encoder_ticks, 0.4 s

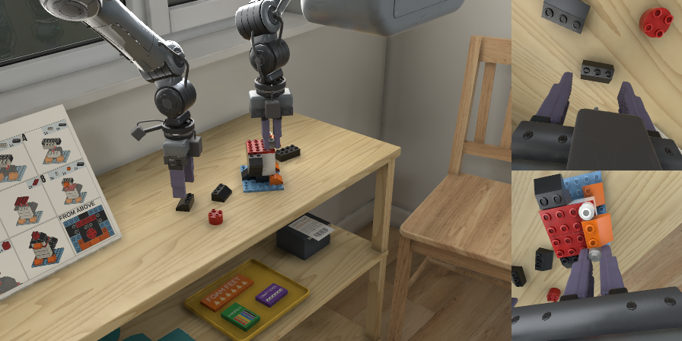R joints 77 5 -117 107 -66 -20 52, 281 1 113, -1 0 -100, -65 -76 0, 14. L joints 80 35 -130 105 -47 -19 12, 361 206 57, 1 0 -100, -58 81 0, 62. Torso joints 498. Base. Camera -604 937 719, 63 -62 -47, -72 -70 -3
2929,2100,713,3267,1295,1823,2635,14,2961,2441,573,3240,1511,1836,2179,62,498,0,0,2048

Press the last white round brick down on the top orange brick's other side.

2921,2099,706,3257,1303,1817,2627,0,2961,2441,573,3240,1511,1836,2179,62,498,0,0,2048
